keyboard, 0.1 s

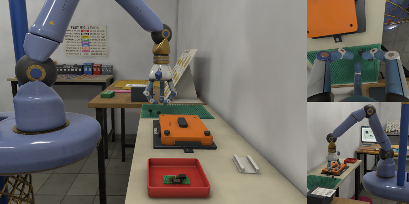R 31 189 825, 1 100 0, -80 1 60, 23, tips 0 -20 133, 17 9 132, -17 9 133. Base. Camera 1047, 0 22 98, 100 -1 0

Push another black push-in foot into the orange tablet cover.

> a1 f8 w2 q1
